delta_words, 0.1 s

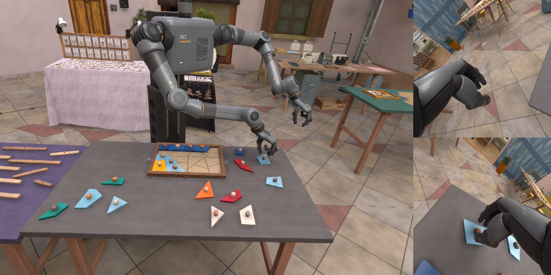R 335 621 990, -1 100 1, 99 1 -16, 27, tips 17 25 123, 25 68 124, 6 68 125, -13 40 66. L 548 524 1155, 0 100 0, -85 1 52, 27, tips 17 -25 124, 25 -69 125, 6 -68 124, -13 -40 66. Base. Camera 674, 3 49 87, 100 -6 0

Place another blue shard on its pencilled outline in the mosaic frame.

R right 1 down 6 near 1 tipaway 0 close 5t500503500i500497500m500496500r500500500 L right 0t500500500i500499500m500499500r500500500 B500500500
